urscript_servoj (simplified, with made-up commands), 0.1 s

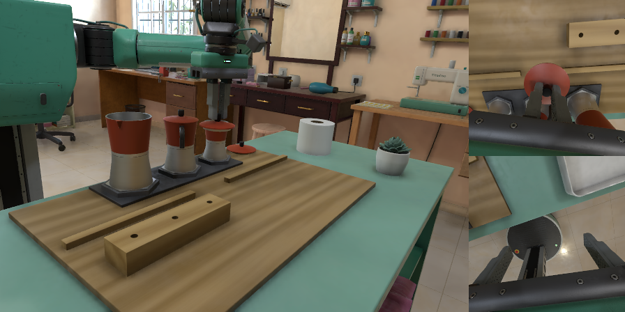R joints 109 52 -80 133 -65 100 -97, 380 -197 267, 1 0 -100, 0 -100 0, 110. L joints 91 55 -76 105 -86 104 -135, 566 301 206, 0 0 -100, -9 -100 0, 14. Torso joints 593. Base. Camera 1099 -144 337, -69 65 -31, 67 74 6
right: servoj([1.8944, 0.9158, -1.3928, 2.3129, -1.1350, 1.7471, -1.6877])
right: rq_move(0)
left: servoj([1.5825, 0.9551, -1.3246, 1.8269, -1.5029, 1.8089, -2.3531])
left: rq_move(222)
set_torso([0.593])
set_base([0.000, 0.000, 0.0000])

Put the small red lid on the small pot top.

right: servoj([1.8942, 0.9154, -1.3934, 2.3129, -1.1358, 1.7475, -1.6876])
left: servoj([1.5697, 1.0905, -1.2997, 1.9492, -1.4672, 1.8189, -2.3611])
left: rq_move(232)
set_base([0.000, 0.000, 0.0003])
